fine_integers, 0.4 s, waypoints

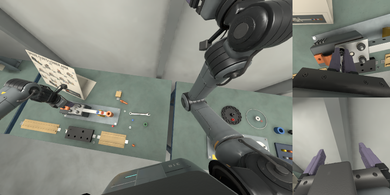R 538 -240 669, 99 0 -14, 0 -100 0, 94. L 488 475 152, 0 1 -100, -73 -68 -1, 12. Base. Camera 211 -11 822, 30 -7 -95, -21 -98 0
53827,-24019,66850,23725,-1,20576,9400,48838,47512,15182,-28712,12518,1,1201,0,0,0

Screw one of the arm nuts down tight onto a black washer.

53827,-24029,66856,23727,0,20571,9400,48831,47516,15178,-24505,19515,-39,2700,8,7,-3
